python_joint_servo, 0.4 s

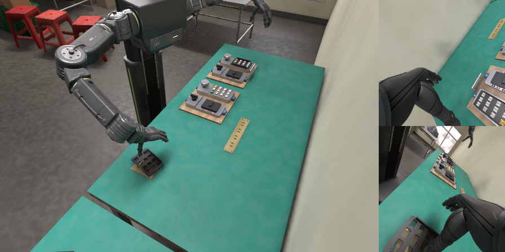R joints 95 65 -115 72 138 -73 -99, 483 -384 87, -1 1 -100, -3 100 1, 81, tips 13 -13 102, 18 91 103, 3 92 104, -10 92 101, -24 89 85. L joints -64 63 91 126 89 -80 10, 328 464 265, 0 0 -100, -100 0 0, 81, tips 13 10 103, 18 -89 104, 3 -90 105, -11 -90 102, -24 -88 86. Torso joints 696. Base. Camera 985 -664 763, -51 48 -72, 69 73 0
right.servo_j([1.653, 1.142, -2.014, 1.265, 2.409, -1.275, -1.729])
right.gripper.move(0.081)
right.move_thumb(0.013, -0.013, 0.102)
right.move_index(0.018, 0.091, 0.103)
right.move_middle(0.003, 0.092, 0.104)
right.move_ring(-0.010, 0.092, 0.101)
right.move_little(-0.024, 0.089, 0.085)
left.servo_j([-1.114, 1.108, 1.595, 2.205, 1.554, -1.404, 0.174])
left.gripper.move(0.081)
left.move_thumb(0.013, 0.010, 0.103)
left.move_index(0.018, -0.089, 0.104)
left.move_middle(0.003, -0.090, 0.105)
left.move_ring(-0.011, -0.090, 0.102)
left.move_little(-0.024, -0.088, 0.086)
torso.move(0.696)
base.move(0.000, 0.000, 0.000)

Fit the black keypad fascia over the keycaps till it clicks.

right.servo_j([1.560, 1.078, -2.041, 1.067, 2.473, -1.297, -1.899])
right.move_thumb(0.013, -0.012, 0.102)
right.move_middle(0.003, 0.092, 0.105)
right.move_ring(-0.010, 0.093, 0.101)
right.move_little(-0.024, 0.090, 0.085)
left.servo_j([-1.114, 1.106, 1.594, 2.206, 1.553, -1.403, 0.174])
